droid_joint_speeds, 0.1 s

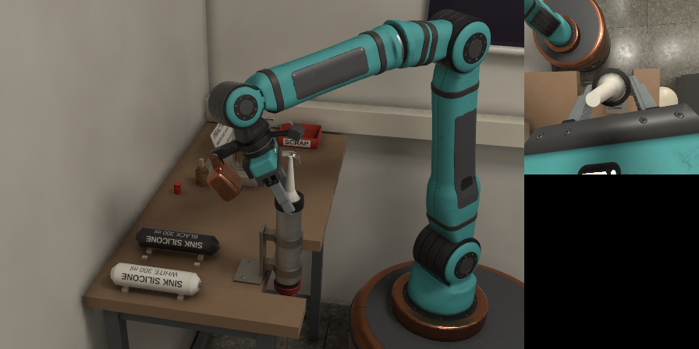R joints -59 3 95 15 104 33, 294 493 196, -40 -20 -89, -45 89 1, 57. Camera -218 1541 891, 42 -77 -48, -88 -48 0

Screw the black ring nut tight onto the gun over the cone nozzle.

[0.19, -0.25, 0.28, 0.44, -0.63, 1.57, 0.55]
